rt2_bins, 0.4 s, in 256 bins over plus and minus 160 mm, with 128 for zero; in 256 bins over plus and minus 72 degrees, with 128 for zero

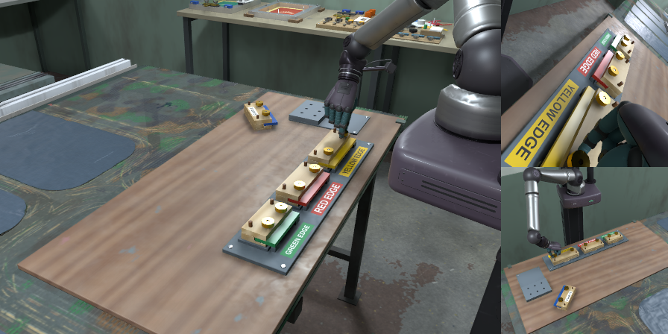R 435 -247 59, 0 -1 -100, -25 97 -1, 9, tips 13 30 124, 15 63 125, 6 44 67, -10 40 60, -21 39 54. Base. Camera -96 808 602, 55 -67 -50, -77 -64 1

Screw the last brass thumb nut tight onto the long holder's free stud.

0 128 128 128 129 128 47 255 128 128 128 128 128 128 128 128 126 128 128 127 127 129 126 128 128 128
